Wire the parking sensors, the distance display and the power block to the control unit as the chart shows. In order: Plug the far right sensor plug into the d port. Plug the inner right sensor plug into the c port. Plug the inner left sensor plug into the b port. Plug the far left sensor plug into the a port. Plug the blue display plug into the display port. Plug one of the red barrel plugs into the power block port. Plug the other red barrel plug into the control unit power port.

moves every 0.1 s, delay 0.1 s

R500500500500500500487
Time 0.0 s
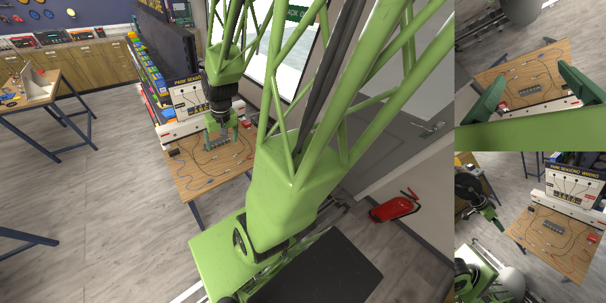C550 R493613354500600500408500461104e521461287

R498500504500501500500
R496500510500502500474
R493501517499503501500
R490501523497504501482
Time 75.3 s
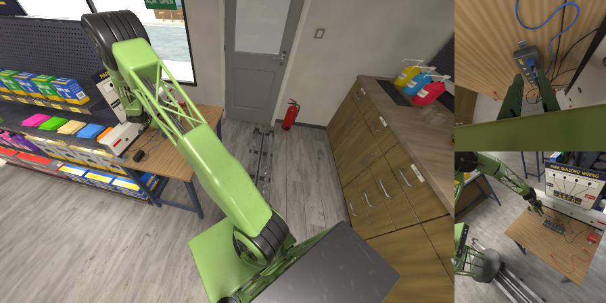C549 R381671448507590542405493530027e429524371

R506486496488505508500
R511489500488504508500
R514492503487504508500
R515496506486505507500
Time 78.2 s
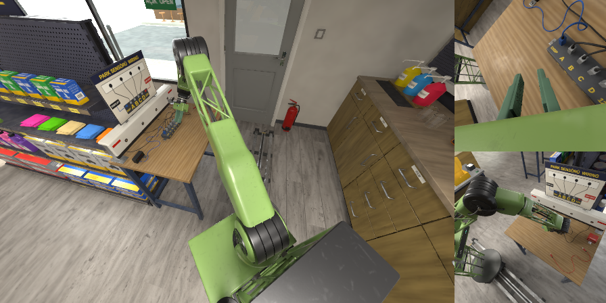C549 R409671460473575440424521561027e463551415

B530471503
B535465504
B539460504
B542457505
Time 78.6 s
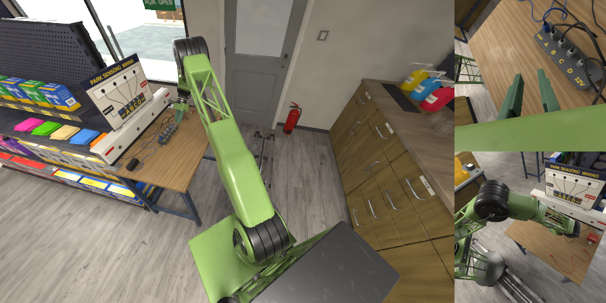C549 R409671460473575439424522561027e462551413

B545455506
B545453505
B545453505
B544455505
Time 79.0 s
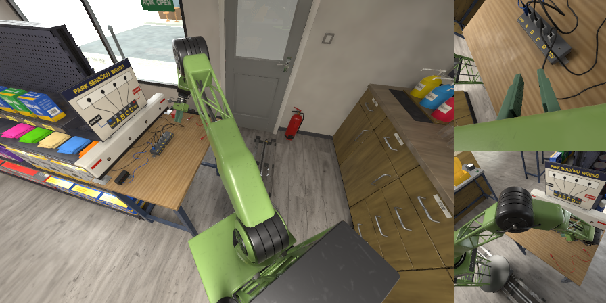C550 R409671460473575439424522561027e463551416

B540457505
B536461504
B532466504
B526472504
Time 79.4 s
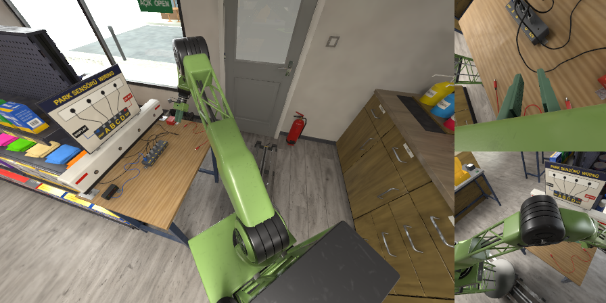C550 R409671460473575439424522561027e463551414

B519479502
B512487501
B506494501
hold
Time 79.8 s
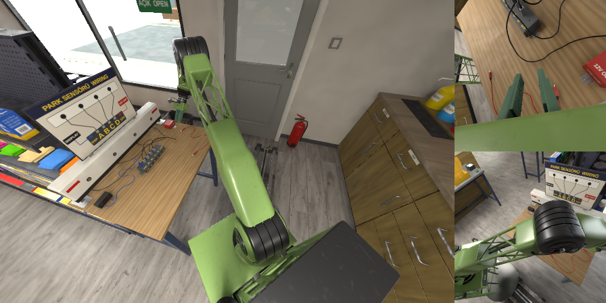C550 R409671460473575439423522561027e463551416

hold
hold
hold
hold
R500502506501501502500
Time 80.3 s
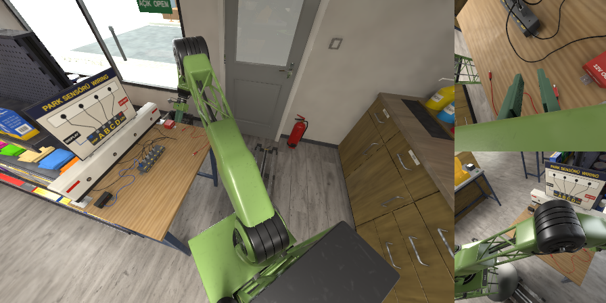C550 R409671460473575439424522561027e463551416

R501506512502501505500
R502511517502502508500
R501514519501503510500
R500518517499503512500
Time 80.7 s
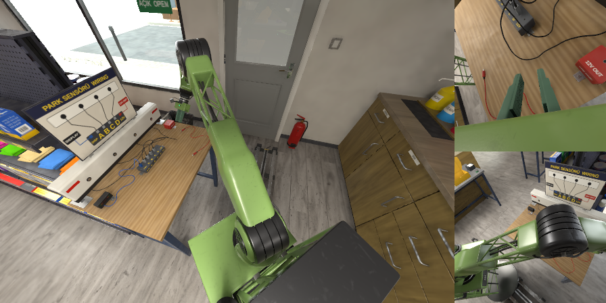C550 R410675466465574442423513563027e467556421

R499520514496502513500
R499520509494502513500
R498518505493502513500
R499515503494501510500
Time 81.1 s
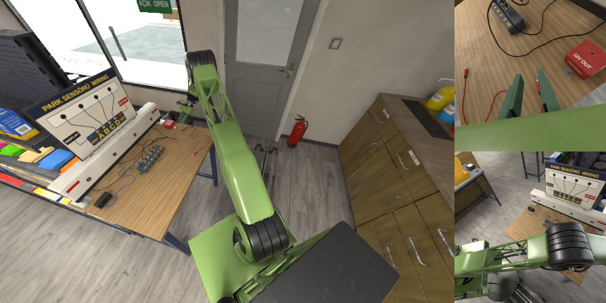C550 R409684471448559438424502565027e471570429

R499516501495500507500
R499514499
R500511500
R500507500
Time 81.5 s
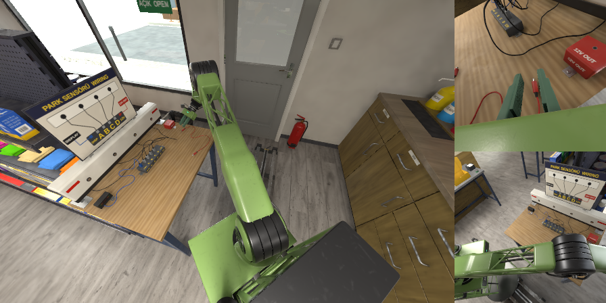C550 R409689471445553436424500565027e472578432

R500505500
hold
R500500500
hold
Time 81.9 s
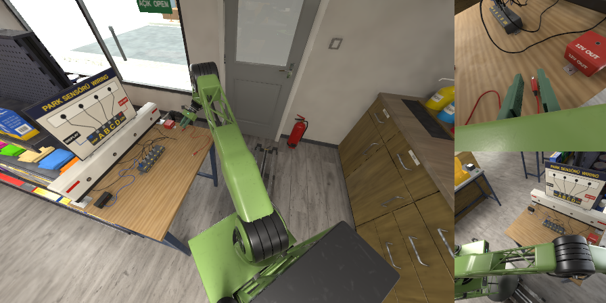C550 R409691471445553436424500565027e472578432

hold
R500508500
R500516500499500500500
R499517500
R500513500
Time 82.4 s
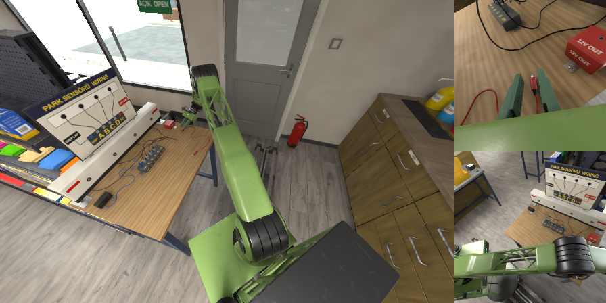C550 R409696471445553435424501565027e471583433

R500508500
R500505500
hold
hold
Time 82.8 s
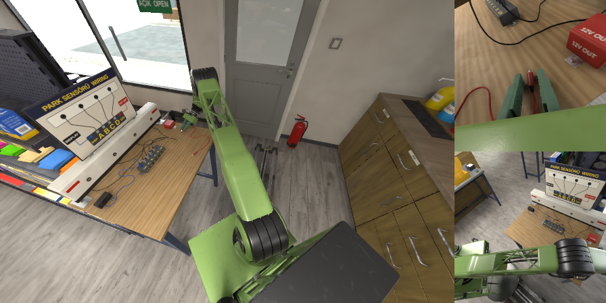C550 R409699471445553435424500565027e471585434

R500500500500500500473
hold
hold
hold
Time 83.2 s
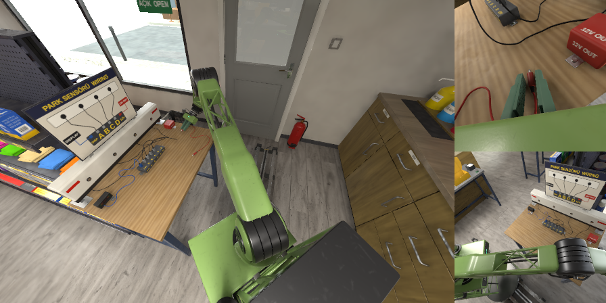C550 R409699471445553435424500565011e471585434

hold
hold
hold
hold
R500492501501500500500
